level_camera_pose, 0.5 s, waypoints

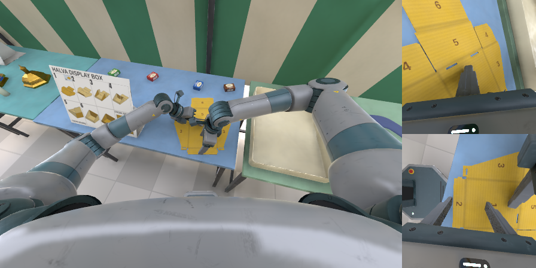R 5 607 303, -24 97 6, 9 -4 99, 90. L -2 627 436, 61 78 14, 78 -56 -30, 0. Base. Head -1 59. Camera 645, 0 86 51, 100 0 0
R501652326476597506509496599090 L500657359561578514578444470000 B500500500 E500500

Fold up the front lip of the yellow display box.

R501657324501600506513493599090 L500659359560579513578445471000
